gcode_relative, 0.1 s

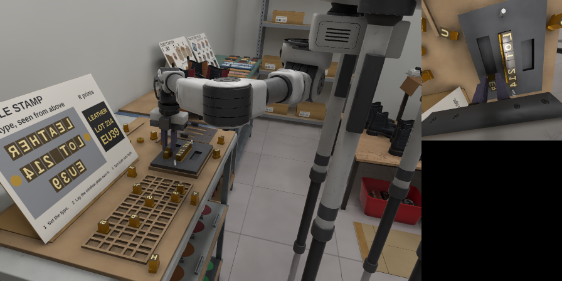R 615 60 62, 0 0 -100, -100 -2 0, 17. Base. Camera 268 891 502, 22 -88 -42, -96 -27 6

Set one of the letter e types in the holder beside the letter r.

G91 G1 X0.7 Y0.5 Z-0.8 A0.0 B0.0 C0.0 S0.2
